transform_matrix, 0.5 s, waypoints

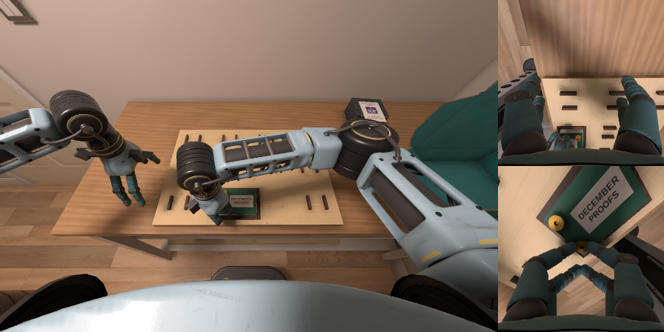R 299 93 57, 0 -1 -100, -70 -71 0, 11, tips 19 -12 130, 19 15 131, -19 5 127, -19 -6 127. L 368 294 110, 0 0 -100, 100 -1 0, 112, tips 19 65 131, 19 -65 131, -19 -66 131, -19 65 131. Base. Head 0 56. Camera 124 2 539, 56 0 -83, 0 -100 0
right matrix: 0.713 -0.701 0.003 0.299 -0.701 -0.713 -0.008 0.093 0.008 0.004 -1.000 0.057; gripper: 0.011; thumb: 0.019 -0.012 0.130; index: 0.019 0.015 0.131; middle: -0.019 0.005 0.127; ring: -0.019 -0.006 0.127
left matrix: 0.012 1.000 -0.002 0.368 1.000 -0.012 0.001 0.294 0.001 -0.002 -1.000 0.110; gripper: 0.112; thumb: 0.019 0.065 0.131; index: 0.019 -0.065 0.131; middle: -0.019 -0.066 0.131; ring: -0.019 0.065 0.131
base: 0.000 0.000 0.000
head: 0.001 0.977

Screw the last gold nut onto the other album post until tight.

right matrix: -0.465 -0.885 0.004 0.322 -0.885 0.465 -0.009 0.094 0.006 -0.008 -1.000 0.057; gripper: 0.000; thumb: 0.019 0.004 0.122; index: 0.019 -0.011 0.117; middle: -0.019 -0.011 0.118; ring: -0.019 0.010 0.118
left matrix: 0.003 1.000 0.007 0.367 1.000 -0.003 0.001 0.294 0.001 0.007 -1.000 0.110; ring: -0.019 0.066 0.131
